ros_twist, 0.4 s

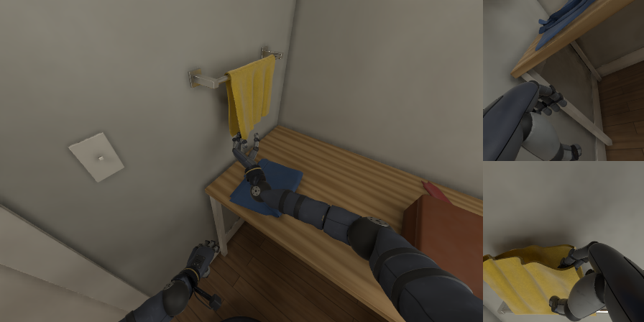R 707 34 1062, 80 -20 57, 33 93 -14, 36, tips 15 21 124, 24 72 125, 6 72 125, -10 40 66, -21 39 60. L 357 142 732, 24 -6 -97, -95 20 -25, 62, tips 15 -8 124, 21 -85 125, 4 -85 125, -13 -86 122, -28 -88 109. Base. Head 6 43. Camera 133 8 1465, 73 7 -68, 10 -100 0

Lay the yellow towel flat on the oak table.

right_twist: {linear: {x: 0.004, y: 0.003, z: 0.005}, angular: {x: 0.00, y: 0.00, z: 0.00}}
right_gripper: {position: 0.029}
right_thumb: {thumb_x: 0.000, thumb_y: 0.009, thumb_z: 0.000}
right_index: {index_x: 0.000, index_y: -0.006, index_z: -0.001}
right_middle: {middle_x: 0.000, middle_y: -0.006, middle_z: -0.001}
right_ring: {ring_x: 0.000, ring_y: 0.000, ring_z: 0.000}
right_little: {little_x: 0.002, little_y: 0.000, little_z: 0.000}
left_twist: {linear: {x: 0.000, y: 0.000, z: 0.000}, angular: {x: 0.00, y: 0.00, z: 0.00}}
left_gripper: {position: 0.062}
left_thumb: {thumb_x: 0.000, thumb_y: 0.000, thumb_z: 0.000}
left_index: {index_x: 0.000, index_y: 0.000, index_z: 0.000}
left_middle: {middle_x: 0.000, middle_y: 0.000, middle_z: 0.000}
left_ring: {ring_x: 0.000, ring_y: 0.000, ring_z: 0.000}
left_little: {little_x: 0.000, little_y: 0.000, little_z: 0.000}
cmd_vel: {linear: {x: 0.000, y: 0.000}, angular: {z: 0.000}}
head: {pan: 0.00, tilt: 0.00}
